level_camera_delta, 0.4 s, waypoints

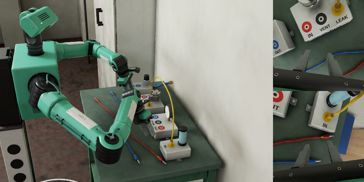R 64 984 1377, 43 88 -19, 59 -44 -68, 42. L -42 981 1818, 27 95 18, -35 27 -90, 42. Base. Camera 1103, 0 48 88, 100 0 0

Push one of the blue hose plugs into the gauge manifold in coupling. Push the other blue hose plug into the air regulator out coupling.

R461500500471467523500 L455503551516522530500 B500500500
